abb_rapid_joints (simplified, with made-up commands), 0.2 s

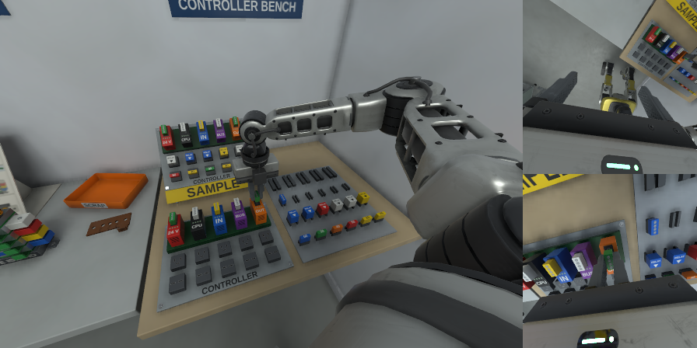R joints 97 57 -107 106 -89 78 67, 431 -263 90, 0 0 -100, -31 -95 0, 13. L joints 158 29 -123 83 -36 106 -136, 364 174 472, 0 0 -100, 0 -100 0, 110. Torso joints 392. Base. Head -36 38. Camera 110 -50 473, 64 -46 -62, -58 -81 0
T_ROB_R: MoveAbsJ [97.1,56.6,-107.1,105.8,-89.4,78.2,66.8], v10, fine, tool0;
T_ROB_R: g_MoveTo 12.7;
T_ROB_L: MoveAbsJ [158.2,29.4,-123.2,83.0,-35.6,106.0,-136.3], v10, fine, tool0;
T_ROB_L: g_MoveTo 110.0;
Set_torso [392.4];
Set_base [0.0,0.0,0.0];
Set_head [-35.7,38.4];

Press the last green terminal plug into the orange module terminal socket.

T_ROB_R: MoveAbsJ [96.5,56.5,-107.3,105.7,-89.8,77.7,66.6], v30, fine, tool0;
T_ROB_R: g_MoveTo 0.0;
Set_base [-0.2,0.0,0.0];
